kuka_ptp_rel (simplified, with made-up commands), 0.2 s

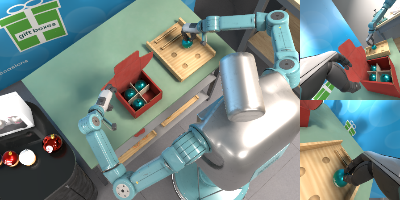R joints 73 46 -89 90 49 -42 39, 572 -210 81, 0 0 -100, 93 36 0, 5, tips 15 33 125, 24 53 126, 7 53 125. L joints 14 52 7 106 96 -67 -37, 470 313 230, 16 -37 -92, -65 66 -38, 56, tips 15 -12 124, 21 -82 125, 4 -82 125. Torso joints 292. Base. Camera -113 542 1736, 30 -22 -93, -60 -80 0

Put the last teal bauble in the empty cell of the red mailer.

R: PTP_REL {A1 0.56, A2 0.32, A3 0.26, A4 1.37, A5 0.07, A6 -1.04, A7 0.27}
R: GRIP(0.0)
R: SET_thumb({thumb_x 0.4, thumb_y 9.0, thumb_z -1.9})
R: SET_index({index_x -0.7, index_y -0.3, index_z -0.6})
R: SET_middle({middle_x 0.4, middle_y 0.5, middle_z -0.7})
L: PTP_REL {A1 1.16, A2 -2.17, A3 0.37, A4 -2.05, A5 2.42, A6 0.50, A7 -1.00}
L: GRIP(56.0)
